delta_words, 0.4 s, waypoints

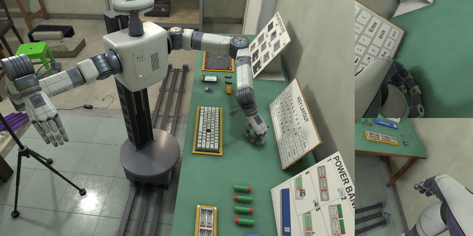R -413 587 580, 0 100 0, 62 0 -78, 96, tips 15 -12 123, 21 106 124, 4 106 125, -13 107 122, -28 104 102. L 339 894 785, 0 100 0, -61 0 79, 5, tips 18 -32 107, 18 -60 108, 7 -43 72, -10 -40 63, -21 -39 57. Camera 896, -2 68 73, 100 2 0

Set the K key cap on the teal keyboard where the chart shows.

R right 0 L left 27 up 38 away 6 cw 17 close 5t499494497i501507497m500500495r500500495l500499496
